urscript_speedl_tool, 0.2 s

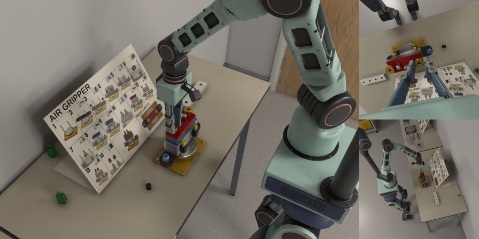R -5 866 820, -1 100 -1, -51 -1 -86, 25. Base. Camera 1054, 1 72 69, 100 -1 0

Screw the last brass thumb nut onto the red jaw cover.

speedl(in_tool([-0.002, 0.001, -0.002, 0.02, 0.02, 0.17]), a=5)
rq_move(227)
set_base([0.000, 0.000, 0.00])
